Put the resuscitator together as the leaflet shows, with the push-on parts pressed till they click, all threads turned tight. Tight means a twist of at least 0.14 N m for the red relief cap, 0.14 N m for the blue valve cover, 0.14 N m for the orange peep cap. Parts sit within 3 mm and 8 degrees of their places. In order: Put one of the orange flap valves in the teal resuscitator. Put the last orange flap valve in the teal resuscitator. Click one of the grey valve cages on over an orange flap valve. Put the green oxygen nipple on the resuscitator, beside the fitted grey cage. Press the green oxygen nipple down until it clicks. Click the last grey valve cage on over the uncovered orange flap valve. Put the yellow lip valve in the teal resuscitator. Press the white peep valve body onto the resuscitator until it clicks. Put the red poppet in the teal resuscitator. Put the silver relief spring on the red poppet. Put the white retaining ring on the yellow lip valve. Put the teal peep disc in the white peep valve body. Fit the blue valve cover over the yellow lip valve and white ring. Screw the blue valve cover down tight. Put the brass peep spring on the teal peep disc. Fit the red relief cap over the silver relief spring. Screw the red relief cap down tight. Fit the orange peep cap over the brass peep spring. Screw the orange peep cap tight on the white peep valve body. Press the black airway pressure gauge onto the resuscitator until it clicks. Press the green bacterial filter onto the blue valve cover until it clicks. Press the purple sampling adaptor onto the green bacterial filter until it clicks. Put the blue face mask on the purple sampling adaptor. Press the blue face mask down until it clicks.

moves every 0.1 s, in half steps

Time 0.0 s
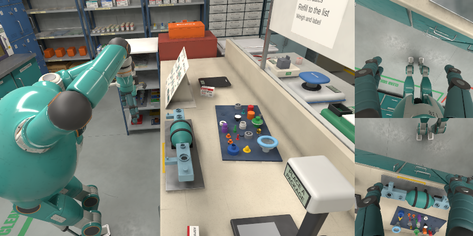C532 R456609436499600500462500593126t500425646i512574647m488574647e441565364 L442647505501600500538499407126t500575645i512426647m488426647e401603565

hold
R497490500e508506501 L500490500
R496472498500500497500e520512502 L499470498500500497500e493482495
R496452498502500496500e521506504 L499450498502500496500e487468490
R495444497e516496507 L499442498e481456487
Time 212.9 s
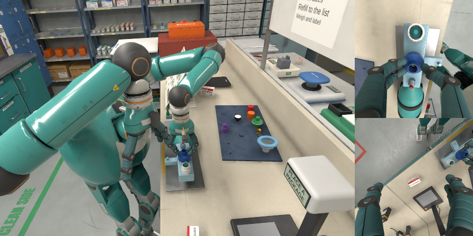C532 R484594355499600500550500587126t500425646i512574647m488574647e426569321 L506642414503600500401503490028t500523646i512478647m488478647e539572478

L500500497500396500500e493482495
L502500499500396500500
L502500499500396500500
L502500499500394500500
L503500500500396500500e493480501
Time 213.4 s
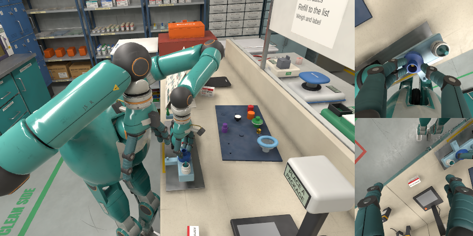C532 R484594355499600500550500587126t500425646i512574647m488574647e426569321 L506642414501600502451502413028t500523646i512478647m488478647e538568477

L503500500500396500500
L503500500500394500500
L503500500500396500500
L501500502500396500500
L501500502502396499500e490476503
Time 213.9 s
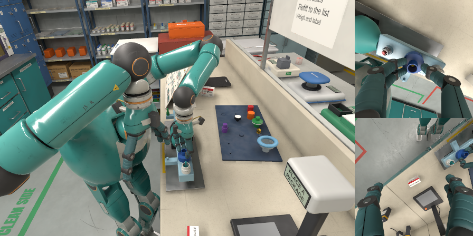C532 R484594355499600500550500587126t500425646i512574647m488574647e426569321 L507643414498600501552502415028t500523646i512478647m488478647e537564478

L501498502502396499500
L501498502500396500500
L503502503500394500500t500495500i500504500m500503500
L503500503500392500500t500494500i500506500m500505500e487472503
L500500503500390500500t500494500m500505500
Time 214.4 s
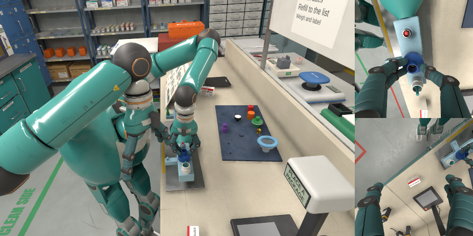C532 R484594355499600500550500587126t500425646i512574647m488574647e426569321 L507642414497600499600503495022t500519646i512481647m488480647e534557479

L498500501500388500500t500494500i500506500m500505500
L497500503500392500500t500494500i500506500m500505500
L500500503500430500500t500499499i500501499m500505500
L500500500500472500500t500492497i500505498m500505498
L500500500500494500500t500477488i500517492m500517492
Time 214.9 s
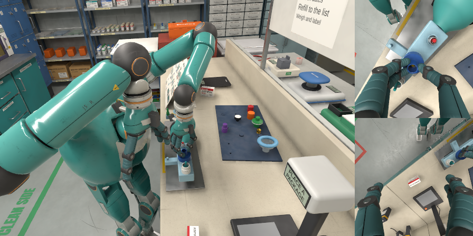C532 R484594355499600500550500587126t500425646i512574647m488574647e426569321 L507642415498600497578504563014t500516646i512485647m488484647e531552479

L500500500500504500500t500465478i500527487m500526486
L502500499500542500500t500469482i500523489m500523489
L500498497500584500500t500472484i500521490m500521490
L500498497500606500500
L499498496500612500500e510522497
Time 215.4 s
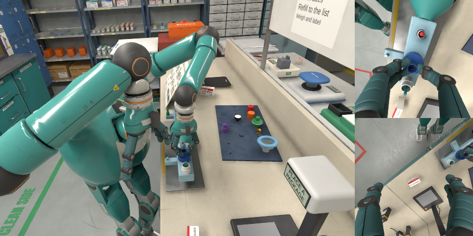C532 R484594355499600500550500587126t500425646i512574647m488574647e426569321 L507643414497600499598503518010t500513645i512487646m488486646e533556480

L499498496500612500500i500522490
L497498497500614500500
L497498497500612500500t500470483i500523489m500523489
L496498498500612500500
L496498498500612500500t500467479i500526487m500526487e507516496
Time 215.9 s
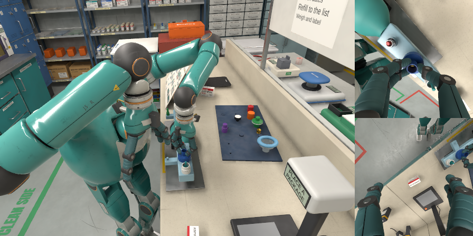C532 R484594355499600500550500587126t500425646i512574647m488574647e426569322 L507643414498600501573502432010t500513645i512487646m488486646e536563478

L497498500498614501500t500470483i500523489m500523489
L497498500500612500500t500467479i500526487m500526487
L496498501500612500500t500471483i500522489m500522489e505514496
L496498501500614500500i500523489m500523489
L497498503500612500500t500472484i500521490m500521490
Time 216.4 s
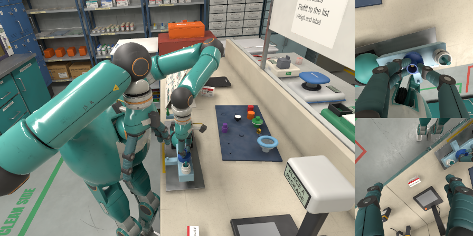C532 R484594355499600500550500587126t500425646i512574647m488574647e426569321 L506643413501600502479502402010t500513645i512487646m488486646e538567477

L497498503500612500500
L500498503500612500500e505512503
L500498503500612500500
L500498503500612500500t500470483i500523489m500523489
L501498504500612500500
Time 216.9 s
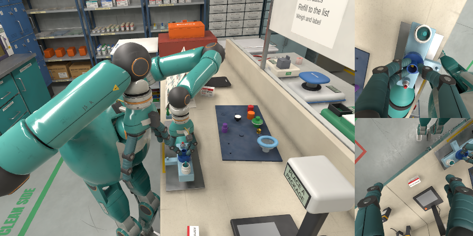C532 R484594355499600500550500587126t500425646i512574647m488574647e426569321 L506643414503600500402503478010t500513645i512487646m488486646e540572478

L503498503500610500500t500472484i500521490m500522490e505510509
L501498502500592500500t500469481i500524488m500524488
L503498500500570500500t500466478i500527486m500527486
L503498500500560500500
L503498500500558500500t500471483i500523489m500523489
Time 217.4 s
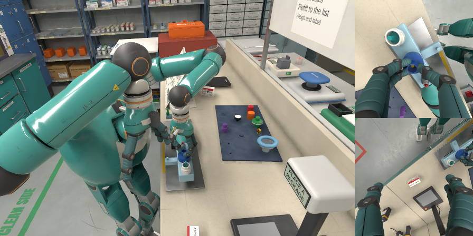C532 R484594355499600500550500587126t500425646i512574647m488574647e426569321 L506643415503600498416504554010t500513645i512487646m488486646e541575480

L503498500500556500500t500467480i500526487m500525487
L502498499500554500500t500464476i500529485m500528485
L502498499500536500500t500463475i500530484m500529484
hold
L500500500500496500500
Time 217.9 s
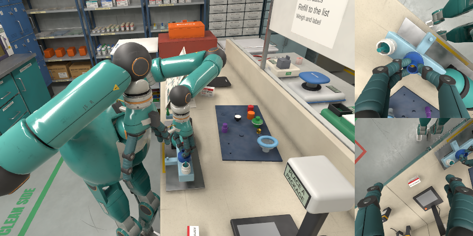C532 R484594355499600500550500587126t500425646i512574647m488574647e426569321 L506643415502600497440504580010t500513645i512487646m488487646e542577481

hold
hold
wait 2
L500500500500500500500t500474486i500520491m500520491
L500500500500498500500t500494497i500505498m500505498
Lt500501500i500499500m500499500
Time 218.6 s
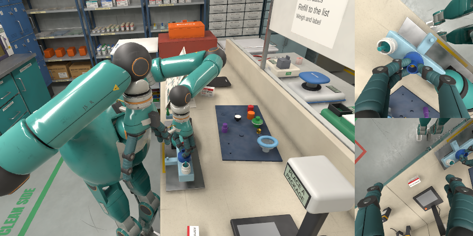C532 R484594355499600500550500587126t500425646i512574647m488574647e426569321 L506643415502600497437504578011t500514645i512486646m488486646e542577481

Lt500502500i500498500m500498500
L500500500t500503500i500497500m500497500
Lt500505500i500495500m500495500
Lt500506500i500494500m500494500
Li500496500
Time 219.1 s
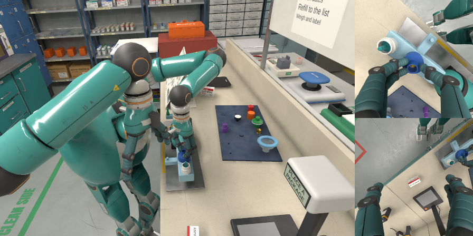C532 R484594355499600500550500587126t500425646i512574647m488574647e426569321 L506643415502600497437504578025t500521645i512479646m488479646e542577481

L500498500m500498500
L500486500501500502500
L504470502504498502500
L528458516504492502500
L553454534504484502500m500499500
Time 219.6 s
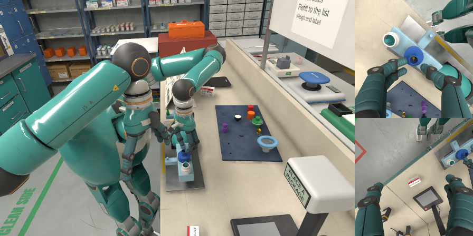C532 R484594355499600501550500587126t500425646i512574647m488574647e426569321 L510636417501600499434501575027t500522645i512478647m488478646e541575483

L576466549503476503500t500495498i500504499m500503499
L588482557501472502500t500499500i500501500m500502500
L593496560500470500500t500494498i500505499m500504499e501500587
L591504560500470500500t500489496i500509497m500509497e496500581
L591508560502470499500t500502501i500499501m500500501
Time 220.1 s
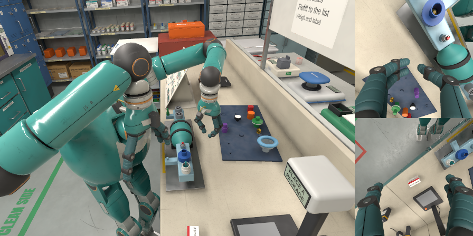C532 R484594355499600501550500587126t500425646i512574647m488574647e426569321 L533633433499600500417500555012t500514642i512485645m488484644e542574505

L592510559502472499500i500496501
L591516557502472499500
L591518557500470500500t500503501
L589518559500470500500m500499500
L591520560500472497500
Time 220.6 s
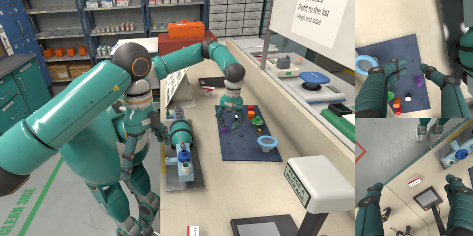C532 R484594355499600500550500587126t500425646i512574647m488574647e426569321 L557638449499600500405499531024t500521645i512480646m488480647e539577520

L591522557500472497500e491506530
L591522557500470500500
L588524557500472500500
L588528557502472499500
L588530557502472499500
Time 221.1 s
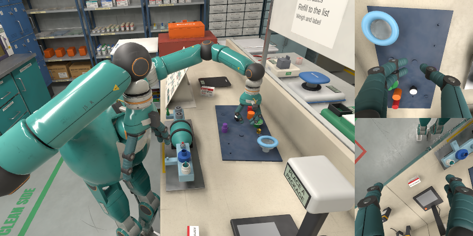C532 R484594355499600500550500587126t500425646i512574647m488574647e426569321 L581644465499600500400499505024t500521645i512480646m488480647e538581526

L587532556500472497500
L576532549500476497500
L564528541502480499500
L547524529500486500500
L531518519499490498500
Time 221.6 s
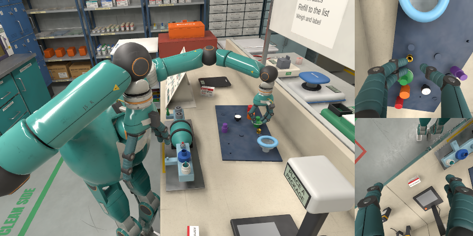C532 R484594355499600500550500587126t500425646i512574647m488574647e426569321 L598652477499600500401499486024t500521645i512480646m488480647e540586523

L516514510
L507510505502498499500
hold
L500502500
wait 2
L500500500
